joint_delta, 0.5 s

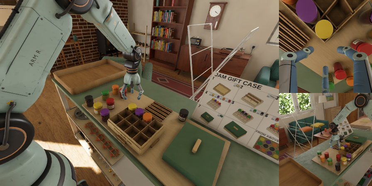R joints -9 28 98 -3 47 -95, 492 72 109, -1 -1 -100, -26 97 -1, 72, tips 0 -44 147, 37 22 147, -38 22 147. Torso joints 283. Base. Camera 60 -373 533, 62 56 -55, 68 -73 4

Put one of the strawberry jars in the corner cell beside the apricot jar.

R396575368491559606501t500500500i500500500m500500500
